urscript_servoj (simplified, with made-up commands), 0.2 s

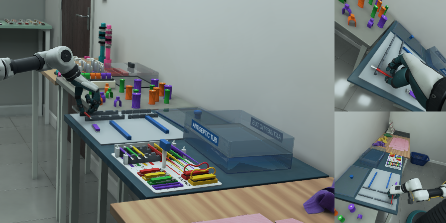R joints 14 -4 80 -21 -61 30, 524 -248 34, 0 0 -100, 90 -43 0, 15, tips 15 32 125, 23 62 126, 6 62 125, -10 40 66, -21 39 59. Torso joints 448. Base. Camera -818 -1726 542, 75 61 -24, 64 -76 6
servoj([0.2432, -0.0621, 1.3948, -0.3715, -1.0605, 0.5227])
rq_move(215)
set_thumb([0.015, 0.032, 0.125])
set_index([0.023, 0.062, 0.126])
set_middle([0.006, 0.062, 0.125])
set_ring([-0.010, 0.040, 0.066])
set_little([-0.021, 0.039, 0.059])
set_torso([0.448])
set_base([0.000, 0.000, 0.0000])

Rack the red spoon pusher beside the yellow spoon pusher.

servoj([0.2413, -0.0611, 1.3713, -0.3757, -1.0367, 0.5339])
rq_move(214)
set_thumb([0.015, 0.031, 0.125])
set_base([0.000, 0.000, -0.0003])
